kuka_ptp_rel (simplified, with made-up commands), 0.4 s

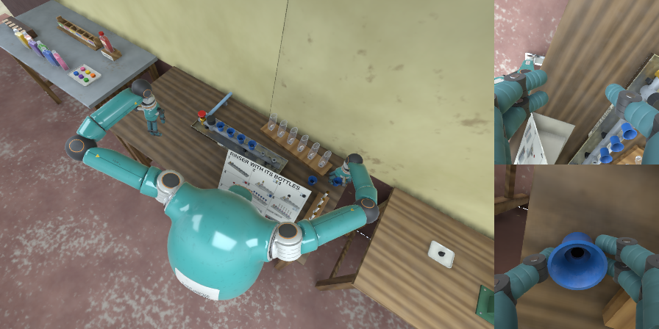R joints 80 67 -84 69 -83 69 98, 546 -414 24, 1 -1 -100, -17 99 -1, 35, tips 0 -26 146, 12 26 147, -12 26 147. L joints 87 122 -61 114 -64 97 32, 298 470 315, 0 0 -100, 97 24 0, 56, tips 0 37 145, 12 -36 147, -12 -36 147. Torso joints 468. Base. Camera -178 -160 1219, 45 18 -88, 41 -91 3

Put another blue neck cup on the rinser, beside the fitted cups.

R: GRIP(14.7)
R: SET_thumb({thumb_x 0.0, thumb_y 4.5, thumb_z -1.7})
R: SET_index({index_x 0.0, index_y -3.2, index_z -1.3})
R: SET_middle({middle_x 0.0, middle_y -3.5, middle_z -1.2})
L: GRIP(56.1)
